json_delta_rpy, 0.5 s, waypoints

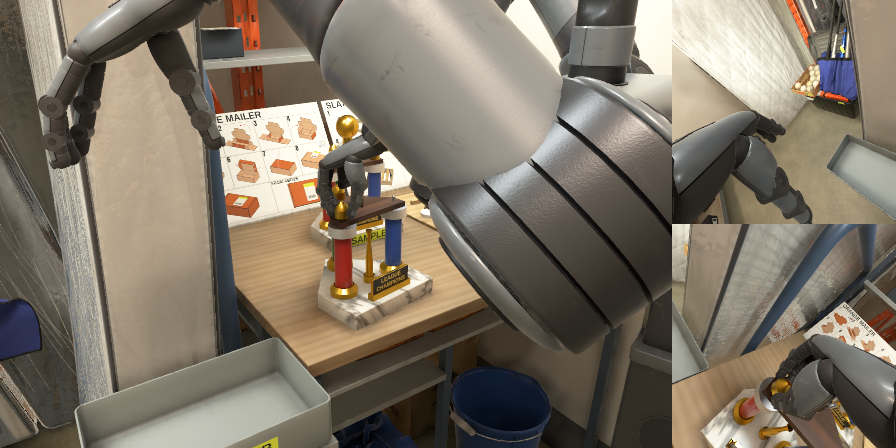R 411 41 197, 3 2 -100, 99 12 3, 17, tips 16 29 123, 25 64 124, 6 62 124, -14 43 56. L 291 440 408, 0 -1 -100, -64 -77 1, 96, tips 17 13 122, 29 -106 123, 6 -107 125, -18 -107 121. Base. Camera -139 667 509, 62 -69 -38, -75 -66 -3

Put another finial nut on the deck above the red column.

{"right": {"position": {"x": 2.3, "y": -2.8, "z": -1.2}, "rotation": {"roll": -0.5, "pitch": -0.5, "yaw": -51.8}, "grip": 0.02, "thumb": {"thumb_x": 2.8, "thumb_y": 13.3, "thumb_z": -3.7}, "index": {"index_x": -0.9, "index_y": -5.8, "index_z": -1.3}, "middle": {"middle_x": 0.0, "middle_y": -5.4, "middle_z": -2.1}, "ring": {"ring_x": 0.2, "ring_y": -0.4, "ring_z": 0.4}}, "left": {"position": {"x": 1.1, "y": 0.2, "z": -0.4}}, "base": {"forward": -0.1, "left": 0.0, "turn_left": 0.1}}
